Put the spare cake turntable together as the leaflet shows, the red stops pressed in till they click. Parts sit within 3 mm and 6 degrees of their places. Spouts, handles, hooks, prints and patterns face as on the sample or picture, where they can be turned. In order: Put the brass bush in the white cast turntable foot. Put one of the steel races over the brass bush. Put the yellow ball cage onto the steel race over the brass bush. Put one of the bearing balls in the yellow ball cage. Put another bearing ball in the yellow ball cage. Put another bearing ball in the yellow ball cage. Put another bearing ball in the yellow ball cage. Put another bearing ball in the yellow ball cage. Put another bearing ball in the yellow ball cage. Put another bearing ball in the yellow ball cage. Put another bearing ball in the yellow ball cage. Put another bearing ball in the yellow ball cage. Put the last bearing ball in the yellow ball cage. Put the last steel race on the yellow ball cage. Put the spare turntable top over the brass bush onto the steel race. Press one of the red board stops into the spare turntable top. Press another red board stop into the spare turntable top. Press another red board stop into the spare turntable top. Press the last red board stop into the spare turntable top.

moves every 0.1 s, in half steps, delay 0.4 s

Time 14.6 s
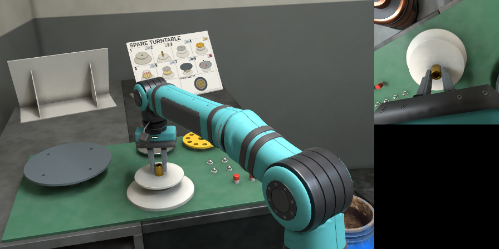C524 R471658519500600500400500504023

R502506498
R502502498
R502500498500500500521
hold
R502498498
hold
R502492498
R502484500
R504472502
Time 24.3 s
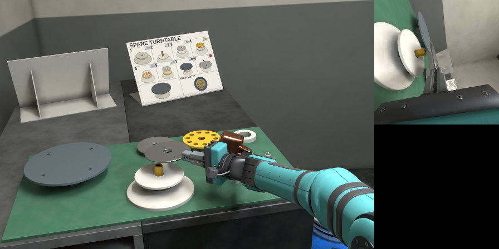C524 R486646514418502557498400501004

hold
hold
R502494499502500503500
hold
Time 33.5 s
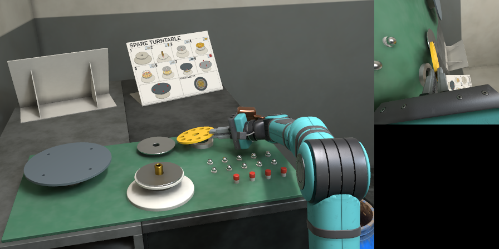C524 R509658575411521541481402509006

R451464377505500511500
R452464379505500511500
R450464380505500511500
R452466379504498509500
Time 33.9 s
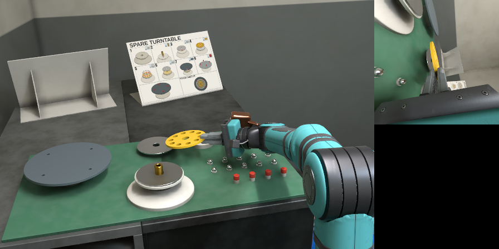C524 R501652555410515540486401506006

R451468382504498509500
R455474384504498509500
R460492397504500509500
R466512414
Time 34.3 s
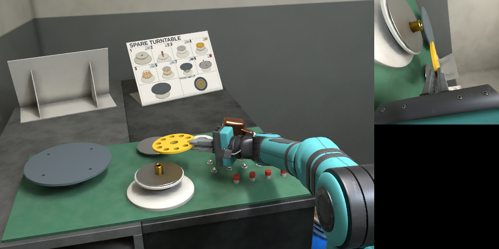C524 R492646534409508541493400503006

R477526444502500504500
R490528472
R499520492
R501510497
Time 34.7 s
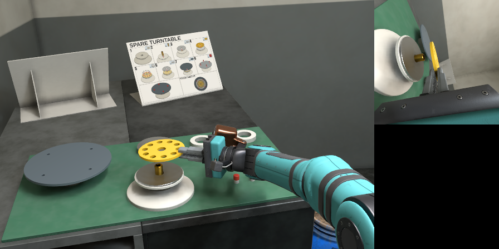C524 R485645516409503541497400501006

hold
hold
hold
hold
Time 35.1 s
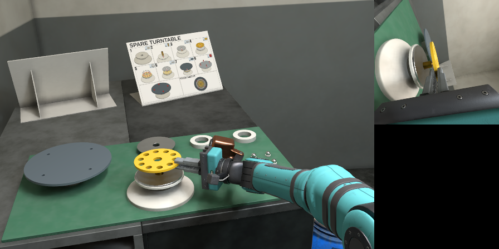C524 R484649512409502541498400501006

hold
R502498499
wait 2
R502506499
R502512499
R502518499
R500516500
R499516498499500498500
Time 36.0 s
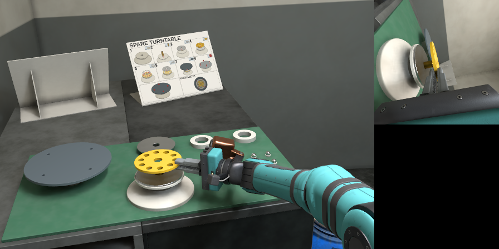C524 R484650513409502541498400501006

R499514498498500495500
R499512498497500493500
R501508497497500493500
R501504497499500494500
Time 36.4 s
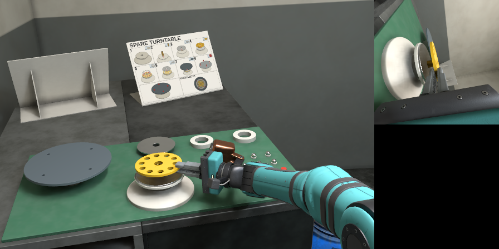C524 R484653513409503541497400501006

hold
hold
hold
R500498500500500500510
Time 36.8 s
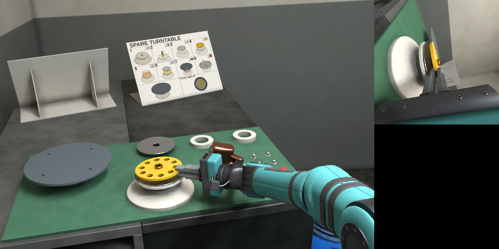C524 R484655513409508541493400503006

R499498498500500500507
hold
hold
R505498496
R510498493
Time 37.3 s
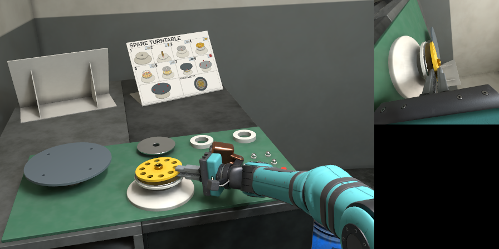C524 R484655513409508541492400503013

R518496492
R525496488
R532496488498500496500
R538494491498498492500
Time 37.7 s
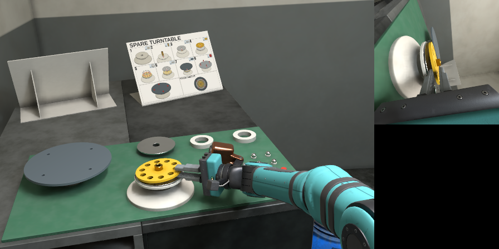C524 R484655512409508541493400503013

R534496502498494481517
R527502516497490470500
R521508527496488462500
R519514533494486458500
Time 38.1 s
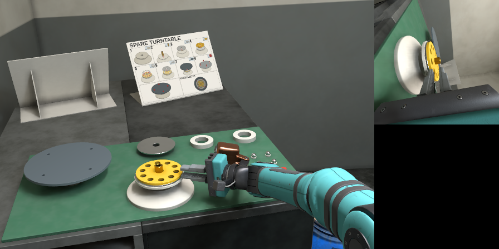C524 R489655511409510540491400503013

R519514533495486458500
R518514533494486456500
R518514531496486455500
R520514532494486455500
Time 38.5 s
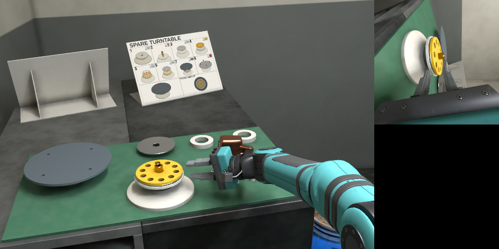C524 R493656515410529534471404504030

R520512531496486456500
R521512532495486457500
R522512531495486457500
R523512531495486457500
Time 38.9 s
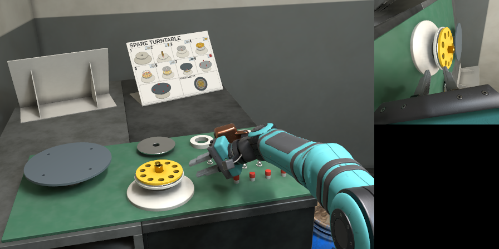C524 R497659521419552525447415504030

R521510532496486457500
R521510532496486455500
R523510532496486455500
R525510533494486455500
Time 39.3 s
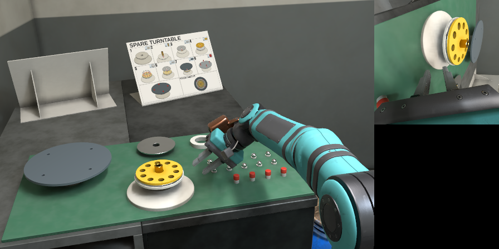C524 R501662527435575515424435500030

R525508533494488457500
R525508533494486457500
R525508533497486455500
R524506535495486455500
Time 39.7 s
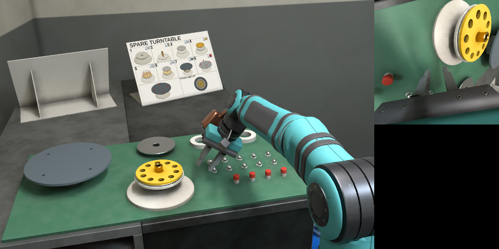C524 R505664532453588509411454495030

R524510533495486457500
R524512530495488461500
R519518523496490469500
R512520512498494477500
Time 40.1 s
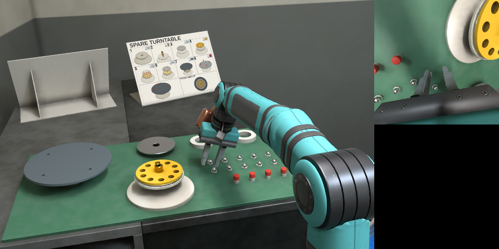C524 R509665538478597504403478489030

R505518505500496488500
R502510498
R502502498500498498500
hold
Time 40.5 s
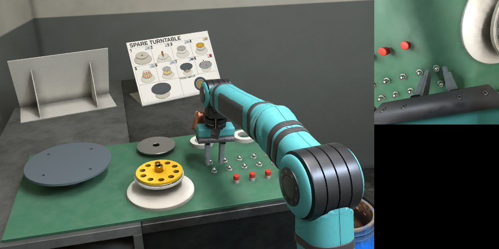C524 R512669543497600500401497483030

hold
hold
R496506499
R496512501
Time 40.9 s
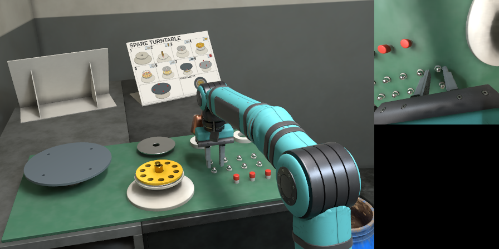C524 R513670543500600500402500482030

R496520501
R498520500
hold
hold
R500498498
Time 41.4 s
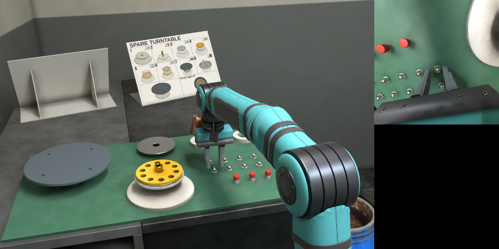C524 R512672544500600500402500482030

R500498498500500500470
hold
hold
hold
